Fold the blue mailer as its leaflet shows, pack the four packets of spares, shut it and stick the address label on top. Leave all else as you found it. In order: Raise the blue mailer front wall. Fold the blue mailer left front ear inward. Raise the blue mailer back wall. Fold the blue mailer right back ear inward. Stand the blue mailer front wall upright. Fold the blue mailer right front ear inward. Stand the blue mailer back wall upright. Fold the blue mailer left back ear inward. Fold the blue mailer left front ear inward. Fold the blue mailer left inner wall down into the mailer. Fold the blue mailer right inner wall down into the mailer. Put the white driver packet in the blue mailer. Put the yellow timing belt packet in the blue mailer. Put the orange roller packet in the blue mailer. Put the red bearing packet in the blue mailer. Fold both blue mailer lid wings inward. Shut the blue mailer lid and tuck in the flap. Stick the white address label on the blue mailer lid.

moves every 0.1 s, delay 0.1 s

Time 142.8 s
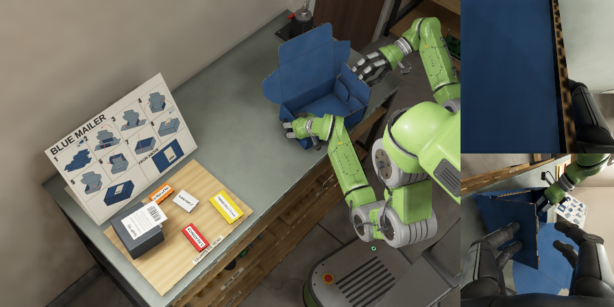C557 R606795518421551465455414475056t519464647i518536646m482536646r482464646e671779466 L548830497462570560416501446004t518508643i518489642m482488643r482508644e593793385

R551511529
R553518529
R551525527
R548529526t500499500
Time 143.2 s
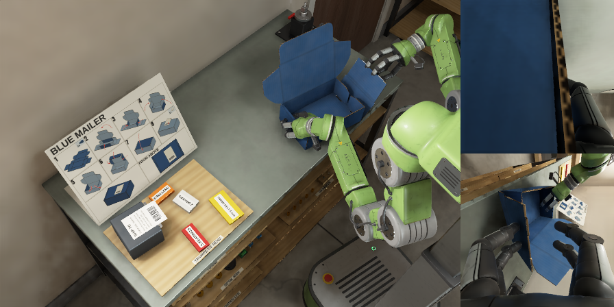C557 R623800528421550465457413476055t518465647i518536646m482536646r482464646e675776473 L549830497462570560416501446004t519508643i518489642m482488643r482507644e593793385

R545534524502500497500
R541537523503500495500
R534537518505500492500
R526534513505500491500
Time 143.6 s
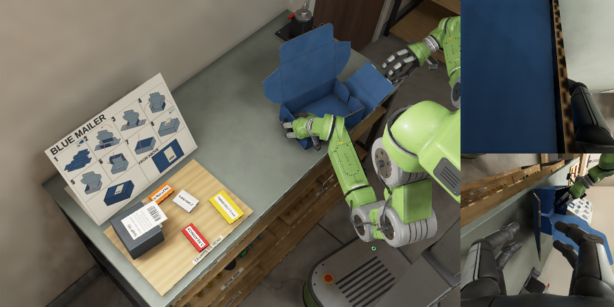C557 R641813539422552465455415474056t518464647i518536646m482536646r482464646e681775484 L549830497462570560416501446004t519508643i518489642m482488643r482507644e593793385

R515521506504501493500
R506508502
R501501499
hold
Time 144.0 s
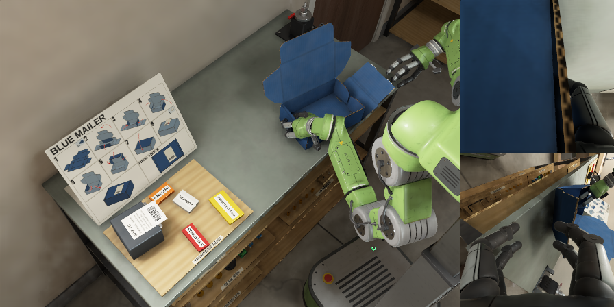C557 R649823543426559468448420471056t518464647i518536646m482536646r482464646e683778486 L549830497462570560416501446004t519509643i518489642m482488643r482507644e593793385

hold
hold
R499499499
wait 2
R499499498
Re500484503
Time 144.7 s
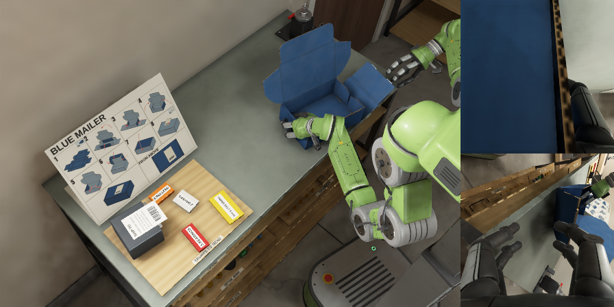C557 R649823543426560469447420471056t518464647i518536646m482536646r482464646e683778486 L549830497462570560416501446004t519508643i518489642m482488643r482507644e593793385

R499499499
R490502495500499500500
R473507487
R461502480499499503500
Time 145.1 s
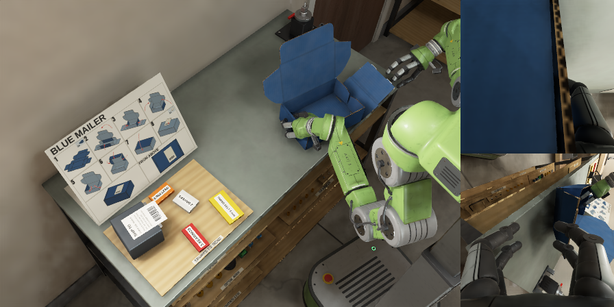C557 R647823542426560468448420470056t518464647i518536646m482536646r482464646e683779486 L549830497462570560416501446004t519509643i518489642m482488643r482507644e593793385

R459485477497500507500
R460472476496501508500
R461470476498501505500
R461474475501502502500
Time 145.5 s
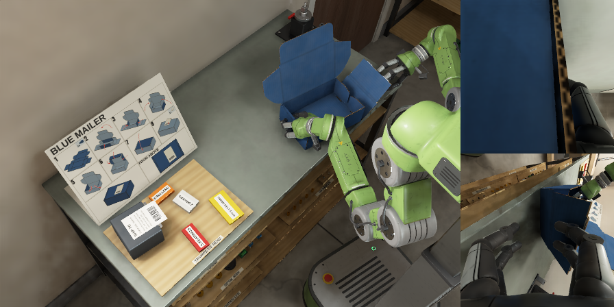C557 R631819534423554466453416473056t518464647i518536646m482536646r482464646e677782478 L549830497462570560416501446004t519508643i518489642m482488643r482507644e593793385

R460480475503504500500
R463489476505505498500
R468496479507505496500 L500504498
R472504484509505492500 Lm500523488r500476486
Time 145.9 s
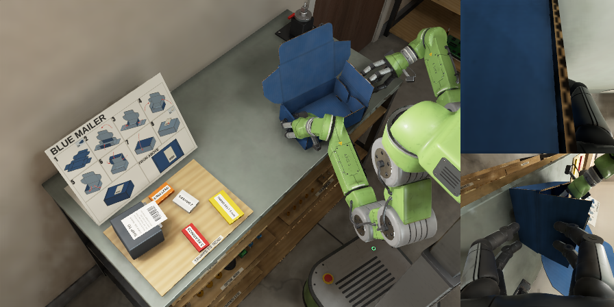C557 R615811524422556473451417472055t518464647i518535646m482536646r482464646e673785465 L548830497462570560416501446004t519508643i518489642m482488643r482507644e593793385

R473511488512505487500
R476513493515503481500t500501500i500502501r500501500
R479512499517501475500
R483510504517501472500i500500501
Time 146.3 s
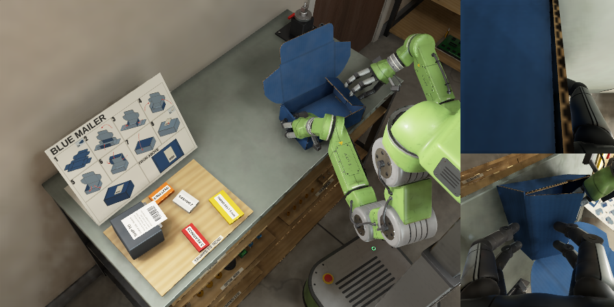C557 R605815520432572487436433463054t518464647i518535646m482536646r482464646e671788457 L549830497462570560416500446004t519509643i518489642m482488643r482507644e593793385

R486510506517501471500t500506499i500490499m500491499r500508499
R490510506517501474500t500512497i500480496m500482497r500517497
R493509507516501479500t500521495i500469491m500471492r500529492e484504501 Le501500496
R496509507516501485500t500513497i500480495m500483496r500517496
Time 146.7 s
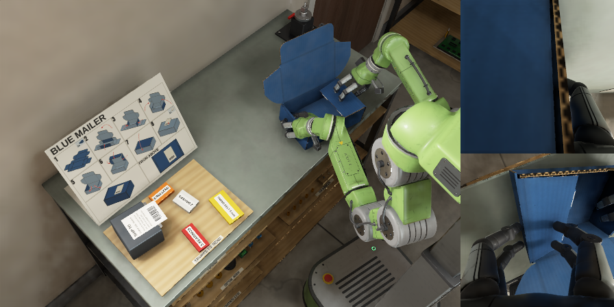C557 R599819523465593508417472452045t518470646i518530646m482529645r482471646e663787459 L549830497461570560416500446004t519509643i518489642m482488643r482507644e593793385

R497510506516501491500t500510499i500487498
R498514505519501498500t500506499m500499501r500508498
R500521505523501507500t500510498i500490498m500495499r500512497
R502520504521500509500t500511497i500489497m500492498r500514496
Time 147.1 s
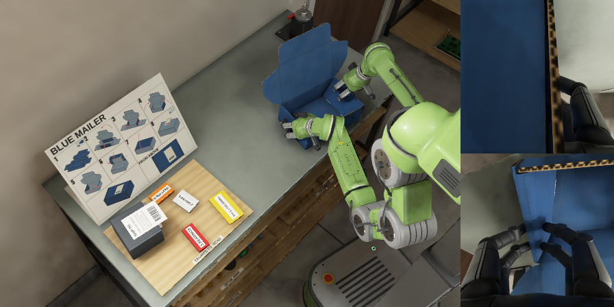C557 R599823526479593530413496450019t518481644i518516643m482512641r482483643e662791455 L548830496461570560416500445004t519509643i518489642m482488643r482508644e593792385

R504513502513500505500t500511497i500487497m500489497r500514496
R503510502505500501500i500483495r500515495
R502509502t500510497i500480493m500487495r500516494
R502508502t500511496i500479492m500486494r500517493
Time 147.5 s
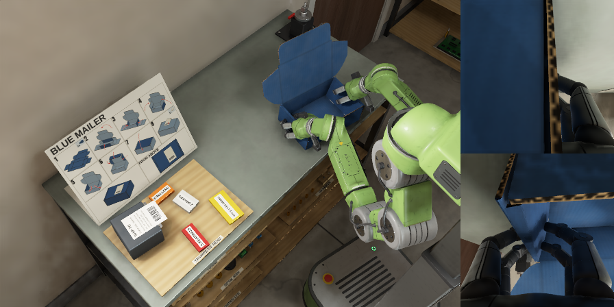C557 R598826527471583548413499450017t518484644i518517644m482512643r482485644e669796447 L548830496461570560416501445004t519508643i518489642m482488643r482508644e593792385

R502507502t500512496i500478492m500484493r500518492
Rt500513495i500477491m500483492r500520491
Ri500476490m500482491r500521490
R502507502501500499500t500514494i500475490m500481491r500522490
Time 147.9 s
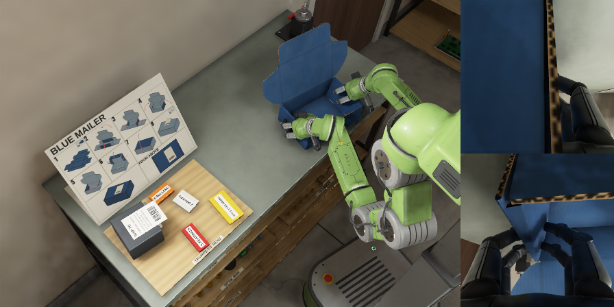C557 R599826527471583548413499450016t518484644i518517643m482512643r482485644e670796446 L548830496461570560416500445004t519508643i518489642m482488643r482508644e593792385

Rt500515494i500474489r500523489
Rt500516493i500473488m500479489r500524488
Ri500472487r500525487
R502506502t500508497i500485495m500489495r500513495
R502504502t500499500i500499500m500499500r500500501
Ri500501500m500501500r500499500
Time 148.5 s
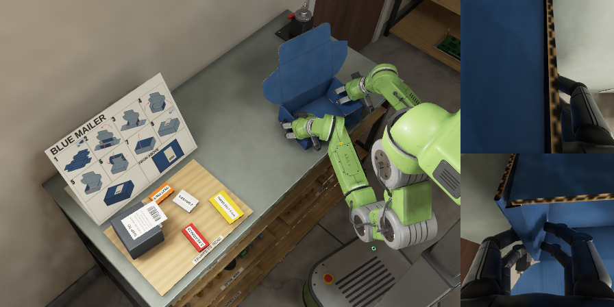C557 R599825527471583549413500450016t518484644i518517643m482511643r482485644e670796446 L548830496461570560416500445004t519508643i518489642m482488643r482508644e593792385

R502507502t500498500i500502500m500502500r500498500
R502508502t500498500i500501500m500502500r500498499
R502508501
Ri500499500r500499500
